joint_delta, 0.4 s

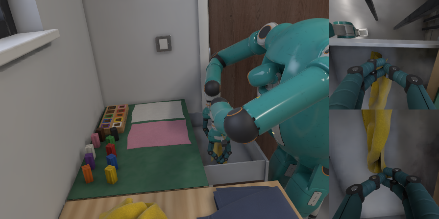R joints 46 57 -65 126 55 -84 79, 305 -193 764, 3 -1 -100, 100 -4 3, 0, tips 0 -6 146, 12 6 147, -12 1 146. L joints 73 29 -87 108 -116 78 95, 316 11 764, 1 0 -100, 100 -3 1, 0, tips 0 6 146, 12 -5 147, -12 -4 147. Torso joints 483. Base. Camera 522 912 1415, 0 -91 -41, -99 5 -10

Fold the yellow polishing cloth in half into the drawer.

R543519537531563465491501t500519490i500485493m500489494 L535525534562522543548500t500482491i500513494m500514493 B500500500
